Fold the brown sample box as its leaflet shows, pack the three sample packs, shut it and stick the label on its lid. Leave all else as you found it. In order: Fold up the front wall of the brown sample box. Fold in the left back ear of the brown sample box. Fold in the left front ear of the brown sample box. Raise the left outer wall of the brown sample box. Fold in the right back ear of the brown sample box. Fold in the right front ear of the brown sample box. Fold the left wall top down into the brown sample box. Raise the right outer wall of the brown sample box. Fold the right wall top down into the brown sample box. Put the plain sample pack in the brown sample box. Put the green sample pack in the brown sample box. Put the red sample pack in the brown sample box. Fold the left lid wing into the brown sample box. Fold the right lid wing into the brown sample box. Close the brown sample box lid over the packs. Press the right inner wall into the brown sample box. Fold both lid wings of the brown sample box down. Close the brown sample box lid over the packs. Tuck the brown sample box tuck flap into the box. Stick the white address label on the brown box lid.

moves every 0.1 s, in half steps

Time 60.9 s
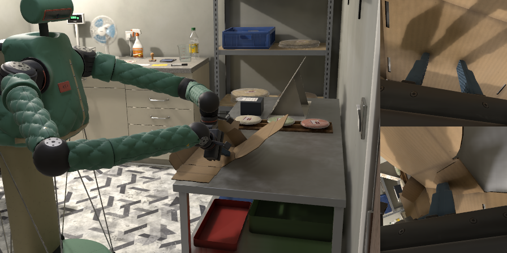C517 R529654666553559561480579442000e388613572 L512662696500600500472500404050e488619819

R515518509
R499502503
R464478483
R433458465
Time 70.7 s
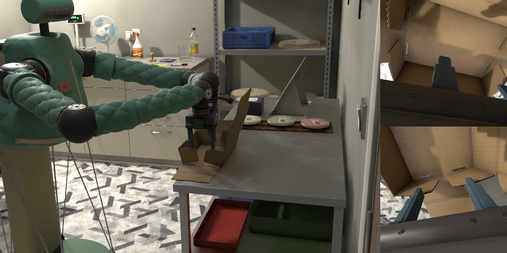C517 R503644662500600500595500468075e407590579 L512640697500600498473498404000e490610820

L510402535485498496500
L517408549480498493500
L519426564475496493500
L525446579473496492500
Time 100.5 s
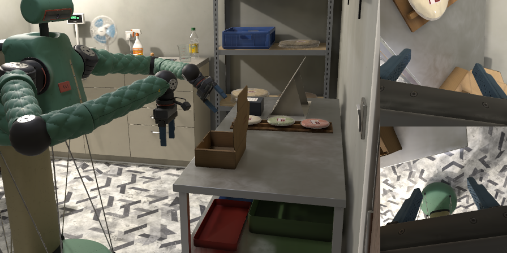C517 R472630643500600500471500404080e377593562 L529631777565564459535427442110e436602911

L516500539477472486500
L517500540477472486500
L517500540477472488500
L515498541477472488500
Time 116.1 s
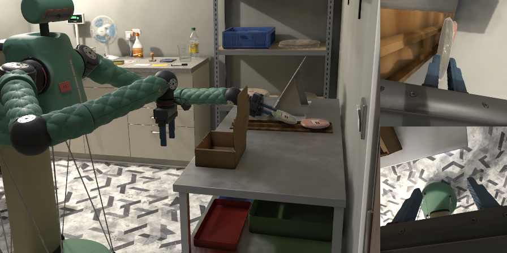C517 R472630643500600500471500404080e377593562 L595645782590534471533406490012e451640881

hold
hold
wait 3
L496494502
hold
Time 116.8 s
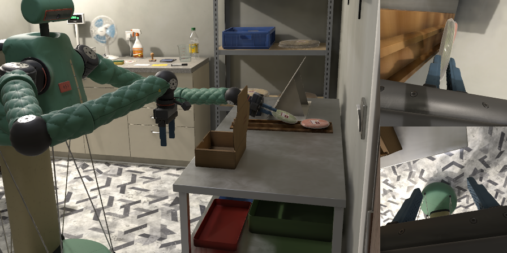C517 R472630643500600500471500404080e377593562 L595645782589534471533406490012e451639881

L497494499
hold
hold
L486452504
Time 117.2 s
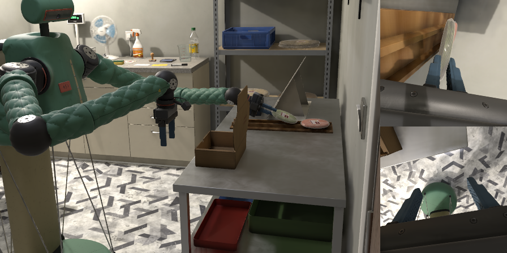C517 R472630643500600500471500404080e377593562 L595645782589535471533406489012e451639881

L470412506500502500500e508462518
L442404507503510503500e498440542
L417430505506518504500e483438557
L401444503509522505500e473436564
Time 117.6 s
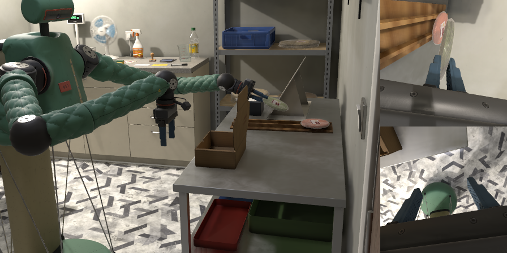C517 R472630644500600500471500404080e377593562 L582628784586537466534407484012e448628891

L396454496509526507500e471436560
L397462477510528509500e481442543
L402470455510528509500e493458525
L414474430510528509500
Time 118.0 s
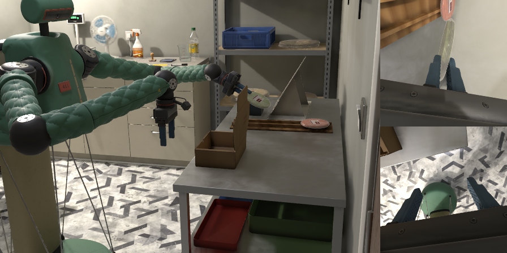C517 R472630643500600500471500404080e377593562 L561621777576545453535411470012e443615902

L422480414510528509500
L430484406510526509500
L431484403508526508500e543508458
L432484403508526508500e547510452
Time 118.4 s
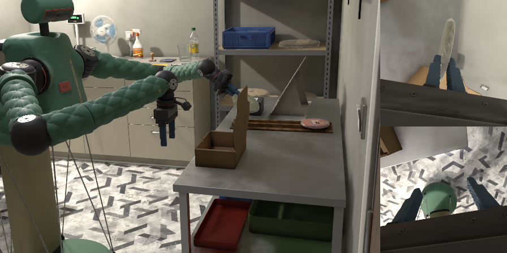C517 R472630643499600500471500404080e377593562 L547618759563553443534416458012e449614897

L435484404509526507500e551510446
L438484400509526507500e556512437
L442486401509526507500e557514430
L446490395510526509500e563512419
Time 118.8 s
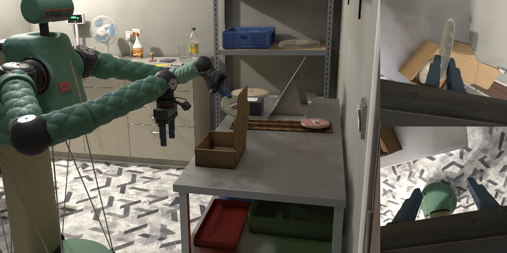C517 R472630643500600500471500404080e377593562 L535616738548561437529421446012e459616886

L453494394508526509500e563512412
L459494394508526508500e560514407
L465496393509526507500e560512401
L472500393509524507500e558506397
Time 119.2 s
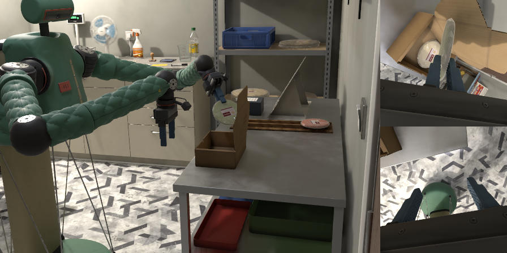C517 R472630643500600500471500404080e377593562 L528616718534567434524426437012e471617869

L475502391508524508500
L479502394508524508500
L481502395509524507500
L481502395509524507500
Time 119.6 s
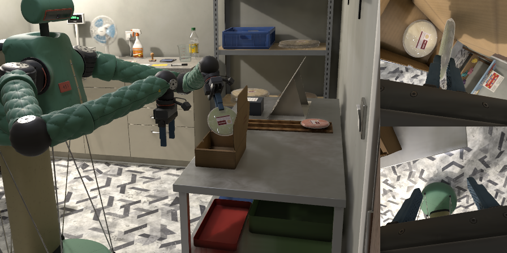C517 R472630643500600500471500404080e377593562 L524617695518573435516432428012e482617846

L483504403508522508500e534496392
L487500438504514505500
hold
L500494504
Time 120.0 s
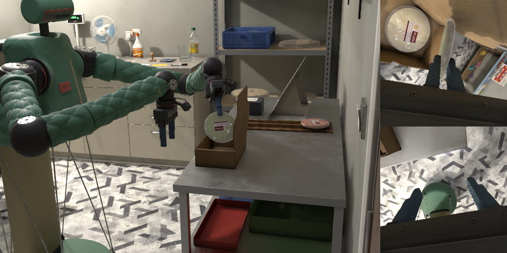C517 R472631643500600500471500404080e377593562 L522618681509577436510436424012e486616832

hold
L499502503
L498532501498498501500
L501564502498496501500
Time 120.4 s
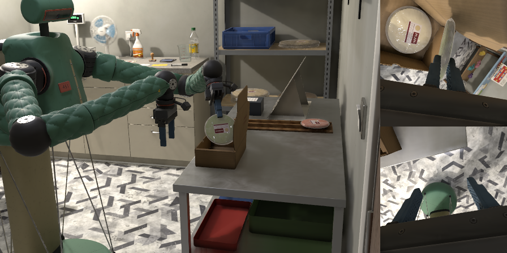C517 R472630643500600500471500404080e377593562 L522623681509576436511435424012e486618832

L502572504
L500564504499496498500
L497546503e491522499
L497532503500498500540
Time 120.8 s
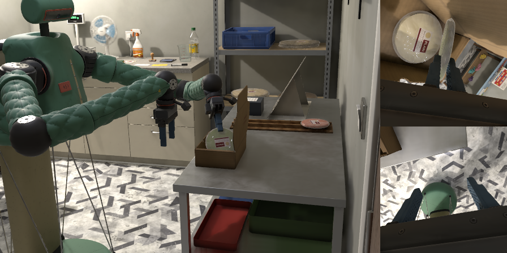C517 R472630643500600500471500404080e377593562 L522636681511576436512435425012e483625834

L498516510500500500540
L496508517500500500540
L497506514502500499540
L499512509503500501540
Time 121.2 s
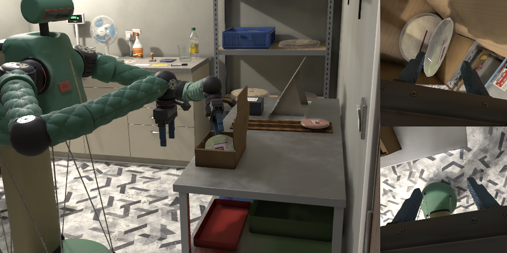C517 R472630643500600500471500404080e377593562 L522639683511577437512436424075e482625836

L498522505505500502540
L497528503507500501524
L498532501507500501500
L498534505507500501500
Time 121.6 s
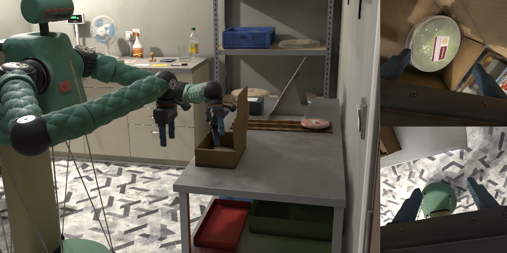C517 R472630643500600500471500404080e377593562 L522646684510580441513440421110e481627835

L496530517
L495522528
L495510524
L496500510
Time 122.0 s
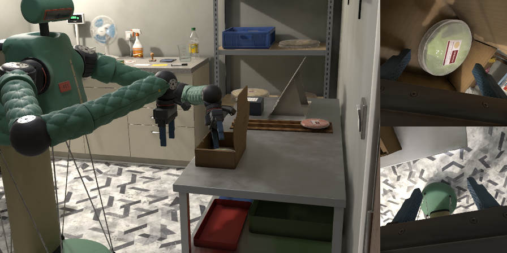C517 R472630643500600500471500404080e377593562 L521650687510581442513441421110e480629839

hold
hold
hold
L499498503
L501498506
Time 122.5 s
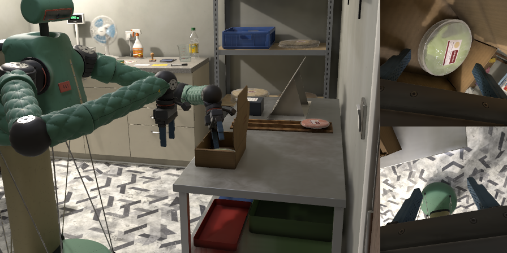C517 R472631643500600500471500404080e377593562 L521650687510581442513441420110e480629838

hold
hold
hold
L497454512e509478501
